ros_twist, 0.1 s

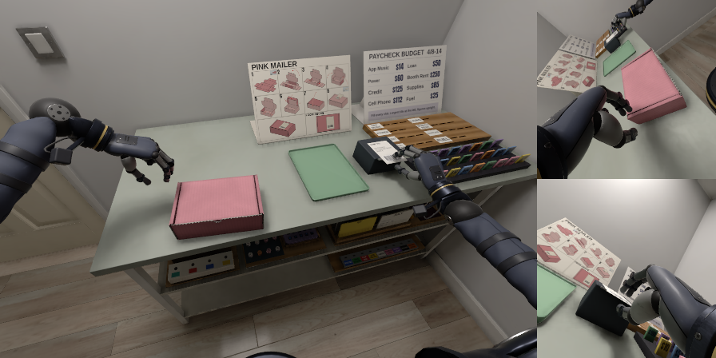R 571 -529 881, 87 4 -50, 50 2 87, 22, tips 15 28 124, 24 66 125, 6 65 125, -10 40 66, -21 39 59. L 588 189 930, 1 -7 -100, -12 99 -7, 31, tips 15 -24 124, 24 -70 125, 6 -70 125, -10 -40 66, -21 -39 59. Base. Head -12 45. Camera 131 -16 1329, 70 -14 -70, -20 -98 0

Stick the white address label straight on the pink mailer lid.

right_twist: {linear: {x: 0.013, y: 0.001, z: -0.007}, angular: {x: 0.00, y: 0.00, z: 0.00}}
right_gripper: {position: 0.022}
right_thumb: {thumb_x: 0.000, thumb_y: 0.000, thumb_z: 0.000}
right_index: {index_x: 0.000, index_y: 0.000, index_z: 0.000}
right_middle: {middle_x: 0.000, middle_y: 0.000, middle_z: 0.000}
right_ring: {ring_x: 0.000, ring_y: 0.000, ring_z: 0.000}
right_little: {little_x: 0.000, little_y: 0.000, little_z: 0.000}
left_twist: {linear: {x: 0.000, y: 0.000, z: 0.000}, angular: {x: 0.00, y: 0.00, z: 0.00}}
left_gripper: {position: 0.031}
left_thumb: {thumb_x: 0.000, thumb_y: 0.000, thumb_z: 0.000}
left_index: {index_x: 0.000, index_y: 0.000, index_z: 0.000}
left_middle: {middle_x: 0.000, middle_y: 0.000, middle_z: 0.000}
left_ring: {ring_x: 0.000, ring_y: 0.000, ring_z: 0.000}
left_little: {little_x: 0.000, little_y: 0.000, little_z: 0.000}
cmd_vel: {linear: {x: 0.000, y: 0.000}, angular: {z: 0.00}}
head: {pan: 0.00, tilt: 0.00}
